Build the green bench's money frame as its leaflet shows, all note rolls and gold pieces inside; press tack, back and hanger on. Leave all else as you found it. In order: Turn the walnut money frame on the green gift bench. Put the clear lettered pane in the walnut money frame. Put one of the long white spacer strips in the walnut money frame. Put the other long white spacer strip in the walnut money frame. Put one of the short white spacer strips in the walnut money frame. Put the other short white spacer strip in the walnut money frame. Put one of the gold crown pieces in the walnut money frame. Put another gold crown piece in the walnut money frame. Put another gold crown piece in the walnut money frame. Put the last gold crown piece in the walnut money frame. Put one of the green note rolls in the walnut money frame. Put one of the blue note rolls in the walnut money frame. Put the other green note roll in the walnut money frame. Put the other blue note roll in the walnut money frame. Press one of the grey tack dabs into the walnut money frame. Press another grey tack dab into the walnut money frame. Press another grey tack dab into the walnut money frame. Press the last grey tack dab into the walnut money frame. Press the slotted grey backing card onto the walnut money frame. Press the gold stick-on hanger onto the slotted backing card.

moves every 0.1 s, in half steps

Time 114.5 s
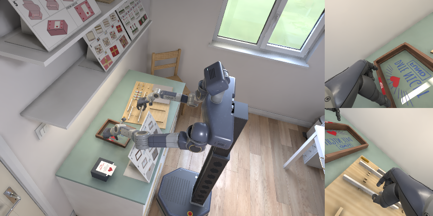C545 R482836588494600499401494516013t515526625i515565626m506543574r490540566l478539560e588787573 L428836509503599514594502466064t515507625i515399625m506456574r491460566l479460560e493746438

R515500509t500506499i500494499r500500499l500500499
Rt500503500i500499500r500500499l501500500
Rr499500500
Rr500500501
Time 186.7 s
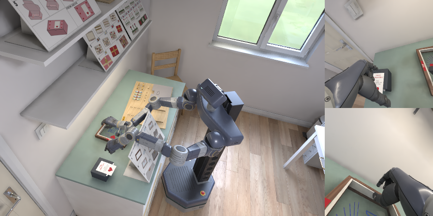C545 R411838537439576521430435529009t515530624i515564626m507543574r490540566l479539560e511805579 L445801458496599513599502517064t515507625i515399625m506456574r491460566l479460560e544749418

R502472501
hold
R503494499
R503498499
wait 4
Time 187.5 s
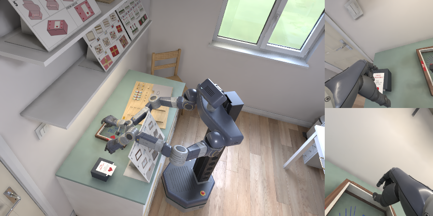C545 R411836537439576521430435529009t515530624i515564626m507543574r490540566l479539560e511804580 L445801458496599513599502517064t515507625i515399625m506456574r491460566l479460560e544749418

R508496515499498497500
R516496536e510494536
R527494564498498495500
R536492583496496489500
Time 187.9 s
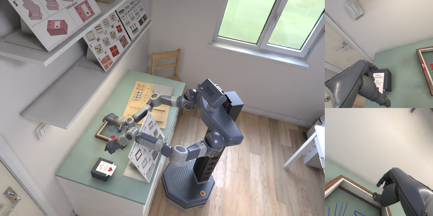C545 R414835545441578520428437529009t515530624i515564626m507543574r490540566l479539560e514803588 L445801457496599513599502517064t515507625i515399625m506456574r491460566l479460560e544749418

R540492594495496487500e548492585
R541492597497496488500i500498500e554486583
R543492597497496488500t500501500i500499500e560484579
R542492597497496488500e563482572
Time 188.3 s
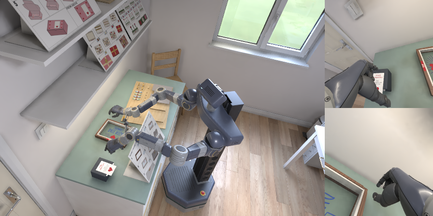C545 R423834566448584516421445528009t515530624i515563626m507543574r490540566l479539560e526801607 L445801458496599513599502517064t515507625i515399625m506456574r491460566l479460560e544749418

R542492597497496488500e566478566
R542494597497494488500e568472561
R541492597497494488500
R541492597497496488500
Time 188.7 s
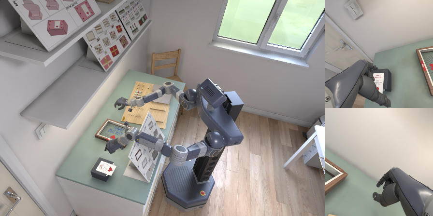C545 R432833588455589512415454526008t515531624i515563626m507543574r490540566l479539560e542795621 L445801458496599513599502517064t515507625i515399625m506456574r491460566l479460560e544749418

R543496596497496488500e563454541
R542496597497496488500i500498499e559446534
R541496597498496486500i500499500
R541498597498496486500
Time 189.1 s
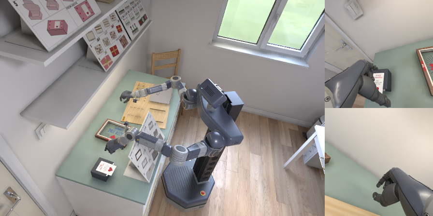C545 R441833609464593509410463524007t515531624i515562625m507543574r490540566l479539560e556784628 L445801458496599513599502517064t515507625i515399625m506456574r491460566l479460560e544750418

R542500595497496488500
R543502596497496488500i500499500e532428506 Le496502503
R543502596497496488500t500501500e523434502
R542500597497496488500e523470502
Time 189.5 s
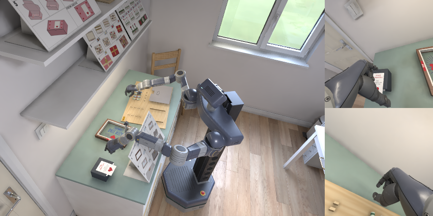C545 R450834631473596506407472522007t515531624i515562626m507543574r490540566l479539560e564770631 L445801458496599513599502517064t515507625i515399625m506456574r491460566l479460560e544749419

R541502597497496488500
R541502597498494486500
R542504593498494486500
R542504593499494488500
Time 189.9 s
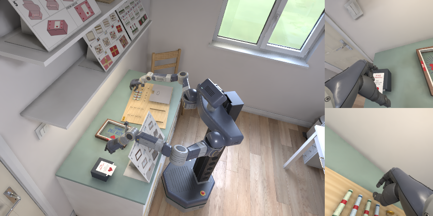C545 R459835652482598503404482520006t516532624i515561626m507543574r490540566l479539560e569777632 L445801458496599513599502517064t515507625i515399625m506456574r491460566l479460560e544750419

R541504590499494488500e487530498
R538504584499494488500e475516497
R529502565500496491500
R520500542501498494500
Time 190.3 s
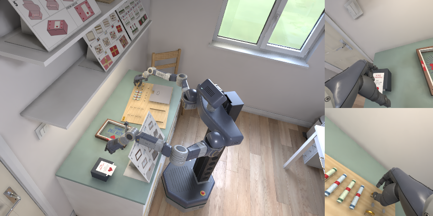C545 R467836670490600501402490516006t516532624i515561626m507543574r490540566l479539560e566782631 L445802458496599513598502517064t515507625i515399625m506456574r491460566l479460560e544750419

R510496520
hold
R503498499500500500500
R503498499
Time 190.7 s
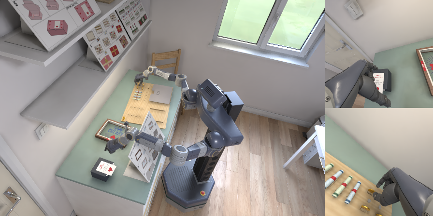C545 R468836673491600501402491516006t516532624i515561626m507543574r490540566l479539560e565782631 L445801458496599513599502517064t515507625i515399625m506456574r491460566l479460560e544750419

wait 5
R503496499
hold
hold
R501496498
hold
R501498498
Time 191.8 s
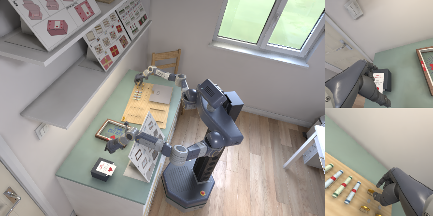C545 R468836673491600501402491516006t516532624i515561626m507543574r490540566l479539560e565782631 L445801458496599513599502517064t515507625i515399625m506456574r491460566l479460560e544750419

R501508498500498500500
R499516497500496500500
R499522497
R498522499500498500500
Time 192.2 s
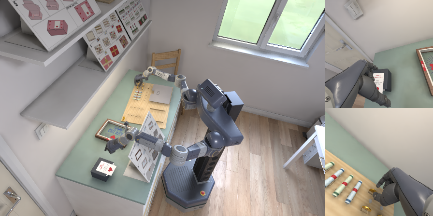C545 R468839673492600501401492514006t516532624i515561626m507543574r490540566l479539560e564784630 L445801458496599513599502517064t515507625i515399625m506456574r491460566l479460560e544750419

R500518500
R501514498
R503508499
hold
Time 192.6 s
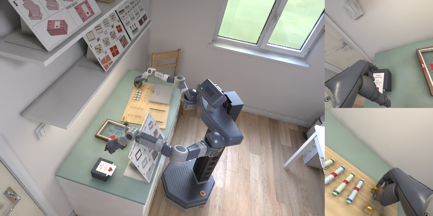C545 R467843673492600501401492513006t516532624i515561626m507543574r490540566l479539560e562787630 L445801458496599513599502517064t515507625i515399625m506456574r491460566l479460560e544750419

hold
Rt500503500i501495500
Rt500504500i501494500
Rt500504500i501494500
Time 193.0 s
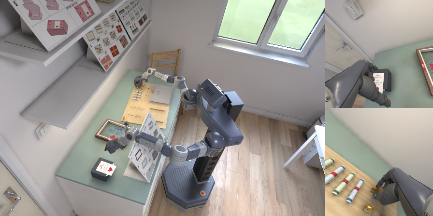C545 R467843673492600501401492513001t516534624i516557626m507543574r490540566l479539560e562787630 L445801458496599513599502517064t515507625i515399625m506456574r491460566l479460560e544750419

Rt499504500i500494500
Rt499504500i500494499
Rt499504500
Ri500498499
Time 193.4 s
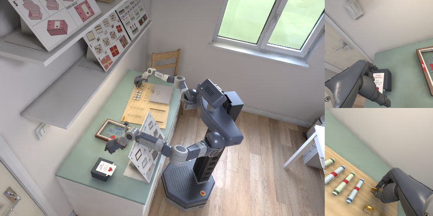C545 R467843673492600501401492513000t515537625i516552626m507543574r490540566l479539560e562787630 L445801458496599513599502517064t515507625i515399625m506456574r491460566l479460560e544750419

Rt501504499i501495499l500500499
Rt501508497i501491497m500500497r500500497l500500498
Rt501510496i502487495l500500497
Rt501510496m500500497r500500497
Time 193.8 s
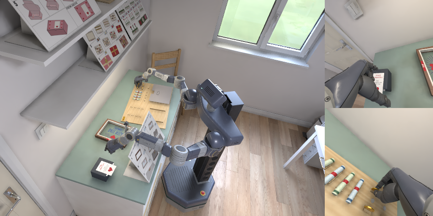C545 R467843673492600501401492513000t515538624i517551625m507543571r490540564l479539557e562787630 L445801458496599513599502517064t515507625i515399625m506456574r491460566l479460560e544750419

R504496497t501511496m500500497r500500497l501501497
R504486497m500500497r500500497
R504476497m500500497r500500497l501501498
R504462497m500500497r500500497l500500498e499476502
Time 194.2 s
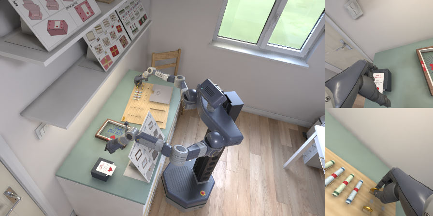C545 R467840673492600501401492513000t515538624i517551625m507543568r490540560l479540555e563786630 L445801458496599513599502517064t515507625i515399625m506456574r491460566l479460560e544750419

R502454492e504470502
R497462468501500498500i502489496m500500497r500501497l500500498e509470504
R496474438498502495500e515468505
R494482415497504492500e516462503
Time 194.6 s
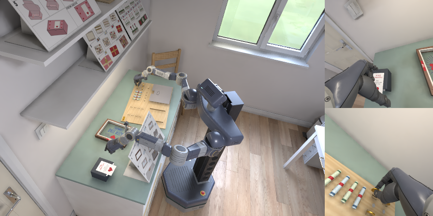C545 R466833664494600500401494515000t515539624i517551625m507543565r491541557l479540552e566778631 L445801458496599513599502517064t515507625i515399625m506456574r491460566l479460560e544750418

R494488400498504490500m500501498r499501499l500501499e511458501
R492492395498504490500e499454497
R492494395498506490500e490448493
R490492394498506490500t502511496m500501499r500502499l500501499e478448490
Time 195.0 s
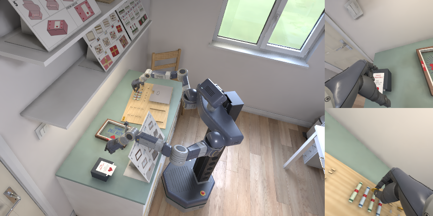C545 R465832641502600500402502518000t515539624i517551625m507544563r490541557l478541552e567768631 L445801458496599513599502517064t515507625i515399625m506456574r491460566l479460560e544750418

R492492395498504490500e468454487
R492492395496504489500e461456484
R492492395496506489500e458472485
R492494395498506490500e459492488
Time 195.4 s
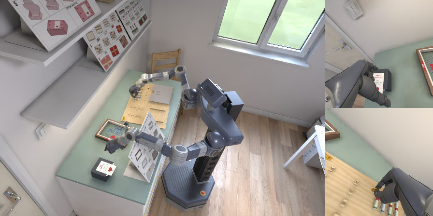C545 R463831618510599498403510522000t515539624i517551625m507545562r490543556l478542551e560758628 L445801458496599513599502517064t515507625i515399625m506456574r491460566l479460560e544749419

R492496395498504490500e454512489
R492496395496504489500e449514487
R492498395496504489500e443518484
R492498395498506490500e438512477
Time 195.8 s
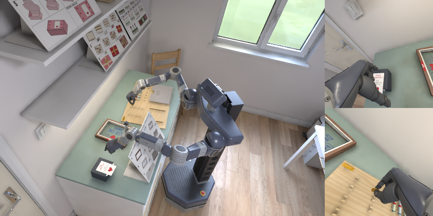C545 R461830595517598495405518524000t515539624i517551625m507545562r490543556l478542551e550761625 L445801458496599513599502517064t515507625i515399625m506456574r491460566l479460560e544749419

R492500395498506490500
R492500395498504490500e430516465
R492502395496504489500e430520460
R491504396495504491500
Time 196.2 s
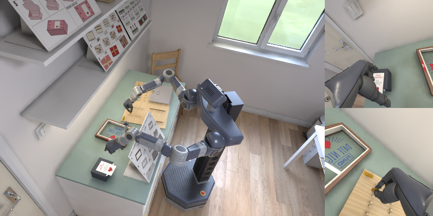C545 R459831572525597492407526527000t515539624i517551625m507545562r490543556l478542551e536763618 L445801458496599513599502517064t515507625i515399625m506456574r491460566l479460560e544750419

R492504395497504492500
R494504395498506490500t503511497
R494504395496506489500e436502434
R492504399495504491500
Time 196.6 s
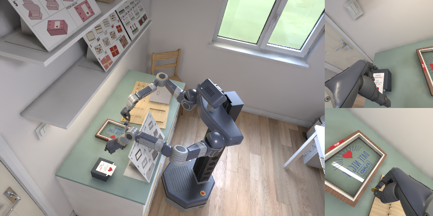C545 R457832549531594489411533530000t515539624i517551625m507545562r490543556l478542551e521764605 L445801458496599513599502517064t515507625i515399625m506456574r491460566l479460560e544749419

R493502408497504492500
R497502428498504495500
R499500451499502497500 L503498499
R499498478
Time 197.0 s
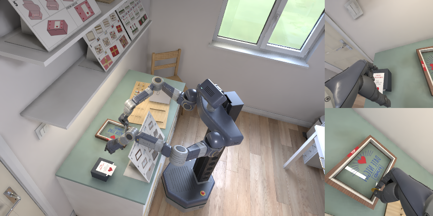C545 R456833535535593487413537532000t515539624i517551625m507545562r490543556l478542551e513766594 L445801457496599513599502517064t515507625i515399625m506456574r491460566l479460560e544749419

hold
R502498501500500500500
hold
hold
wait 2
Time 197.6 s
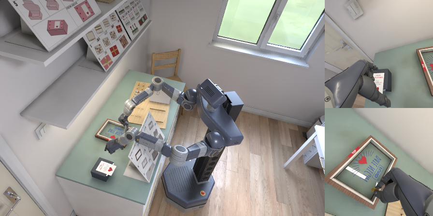C545 R456833535535593487413537532000t515539624i517551625m507545562r490543556l478542551e513766593 L445801458496599513599502517064t515507625i515399625m506456574r491460566l479460560e544749419

R504514500e497504496
R505530498e495512496
R505538498e495516496
R505538498
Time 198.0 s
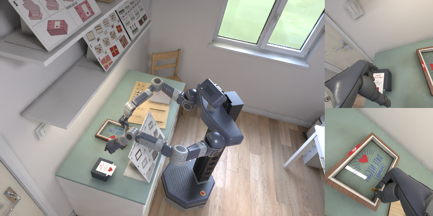C545 R456839535535593487413537532000t515539624i517551625m507545562r490543556l478542551e512768593 L445801458496599513599502517064t515507625i515399625m506456574r491460566l479460560e544749419

R505530498500502500500
R504522500t502509497i501492497
R502512501500500500500t501503499i501497499
Rt500499500i500501500
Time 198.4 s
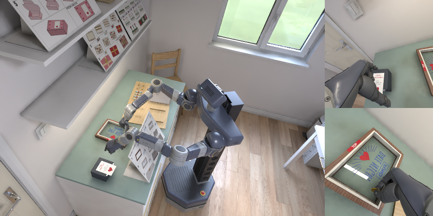C545 R457844535535593487413538532000t515538624i517551626m507545562r490543556l478542551e512771593 L445801458496599513599502517064t515507625i515399625m506456574r491460566l479460560e544749419

Rt500498500i500502500
Rt500498500i499502500
R503498499
Rt500497500i499503500
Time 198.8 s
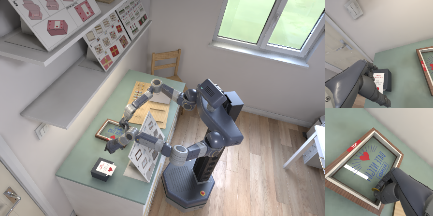C545 R457844534535593487413538532000t515536624i516554626m507545562r490543556l478542551e512771593 L445801458496599513599502517064t515507625i515399625m506456574r491460566l479460560e544749419

Rt500499500i499505500m500500502r500499502l500499501
Rm500498507r500498506l501498505
Rm500499505r500499505l500498504
Rt500498500i499504500m500499507r500499503l501498504
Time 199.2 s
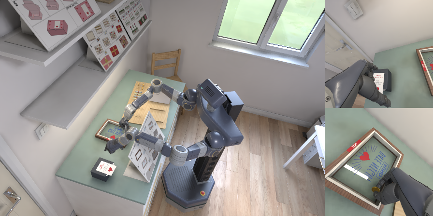C545 R457844534535593487413538532001t515535624i516558626m507544568r490541561l478540555e512771593 L445801458496599513599502517064t515507625i515399625m506456574r491460566l479460560e544749419

Ri500503500m500500505r500500502l501498503
Rm499500505r500500502l501499503
Rt500499500i500501500r500500502
Rr500500502
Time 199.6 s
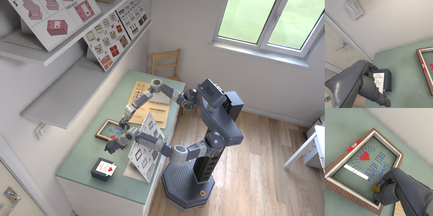C545 R457844534535593487413538532005t515533624i516561626m506544573r490541563l479538558e512771593 L445801458496599513599502517064t515507625i515399625m506456574r491460566l479460560e544749419

Rm500500501r500500502l500500501
Rl500500501
Rr500499502
hold
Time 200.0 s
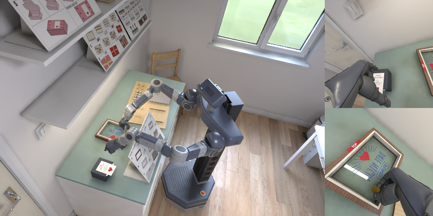C545 R457844534535593487413538532005t515533624i516561626m506544574r490541565l479538559e512771593 L445801458496599513599502517064t515507625i515399625m506456574r491460566l479460560e544749419

hold
R494496504
R486492507
R487476505
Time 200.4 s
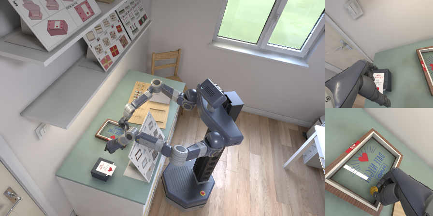C545 R455843535535593487413538532005t515533624i516561626m506544574r490540566l479539559e512771593 L445801458496599513599502517064t515507625i515399625m506456574r491460566l479460560e544749419

R492462507
R502462529501500503500
R510470553502498505500e526480539
R518482579502496505500e540484556
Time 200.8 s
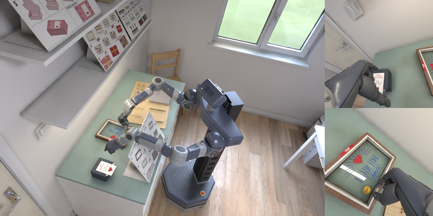C545 R454836541534593488412536532005t515533624i516561626m506544574r490540566l479539559e515767597 L445801457496599513599502517064t515507625i515399625m506456574r491460566l479460560e544749419

R521490596503496508500e553488567
R524492604502496510500e561490568
R524492604502496510500e563494563
R524492604503496508500e566498558
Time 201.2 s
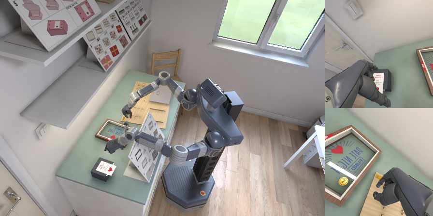C545 R459834564528596490409529530005t515533624i516561626m506544574r490540566l479539559e528765613 L445801458496599513599502517064t515507625i515399625m506456574r491460566l479460560e544749419

R525494602503496508500e568500552
R525494602505496509500e571500547
R523494601504496511500e570502540
R523492601502496510500
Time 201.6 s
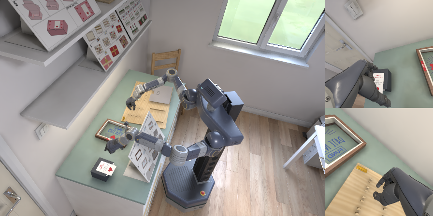C545 R463834587521597494406522527005t515533624i516561626m506544574r490540566l479539559e545765623 L445801458496599513599502517064t515507625i515399625m506456574r491460566l479460560e544750419

R524494604503496508500
R524496604503496508500e569512526
R525498602502496510500e561514520
R525498602502496510500e559520517
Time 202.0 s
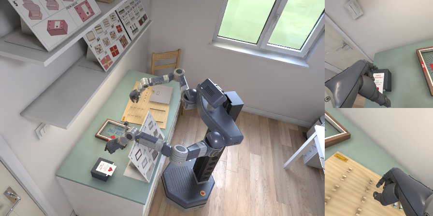C545 R468833610515599496404516525005t515533624i516561626m506544574r490540566l479539559e561768629 L445801458496599513599502517064t515507625i515399625m506456574r491460566l479460560e544749419

R525500602502496510500e554522512
R524500604504496511500
R523500601504496511500
R523502601503496508500
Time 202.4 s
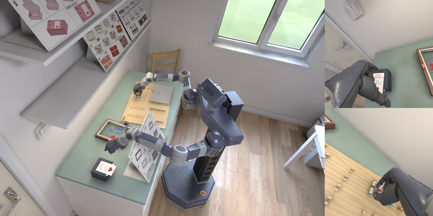C545 R472833633508600498403508522005t515533624i516561626m506544574r490540566l479539559e572774632 L445801458496599513599502517064t515507625i515399625m506456574r491460566l479460560e544749419

R525502602503496508500e528528502
R525504602502496510500e520528500
R524502604504496511500e512536499
R524504604504496511500e501536498
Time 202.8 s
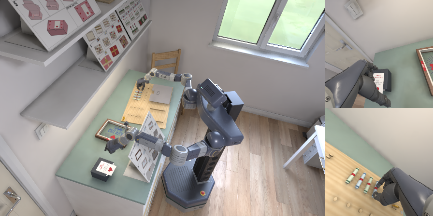C545 R477834656501600499402501519005t515533624i516561626m506544574r490540566l479539559e577781632 L445801458496599513599502517064t515507625i515399625m506456574r491460566l479460560e544749419

R525504602502496510500e490530498
R523504597503496508500e477522498
R521502592503496508500
R518500570503498508500
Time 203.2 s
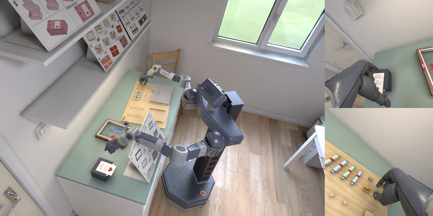C545 R481836678494600500402494516005t515533624i516561626m506544574r490540566l479539559e573786631 L445801458496599513599502517064t515507625i515399625m506456574r491460566l479460560e544750419

R513500548
R509498524
R504498506502498501500
R503498499
